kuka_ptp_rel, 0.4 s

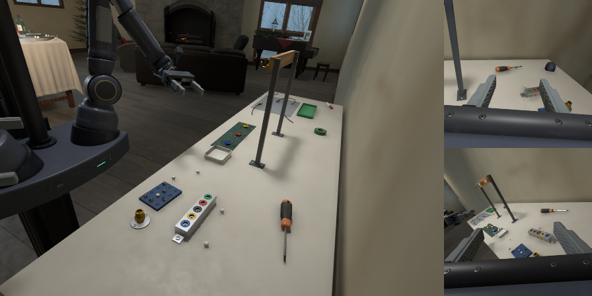R joints 44 2 1 131 71 81 56, 361 -217 279, 57 82 -7, 75 -56 -36, 110. L joints 60 -7 4 136 83 69 43, 369 312 268, 89 -42 -19, -40 -91 12, 67. Torso joints 534. Camera 797 -365 493, -34 80 -49, 89 44 9

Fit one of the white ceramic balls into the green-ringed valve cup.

L: PTP_REL {A1 -8.54, A2 5.89, A3 10.72, A4 -1.73, A5 3.92, A6 -28.92, A7 3.12}
L: GRIP(25.9)
